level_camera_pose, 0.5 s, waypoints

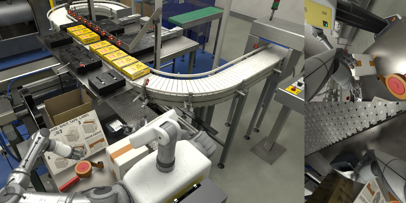R -214 1257 1272, -93 0 38, 0 100 0, 0, tips 18 44 134, 18 57 135, 7 47 71, -11 45 63. L -435 1073 858, 26 79 56, -91 0 42, 46, tips 14 -20 134, 25 -81 135, 7 -82 136, -12 -82 131. Base. Camera 1362, 1 62 78, 100 -1 0
R446814568407500538500600500000t500500500i500500500m500500500r500500500 L391768465526579556409500542046t500500500i500500500m500500500r500500500 B500500500

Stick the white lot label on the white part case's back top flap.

R460800559407500537500600500000t500506498i501494498m500501498
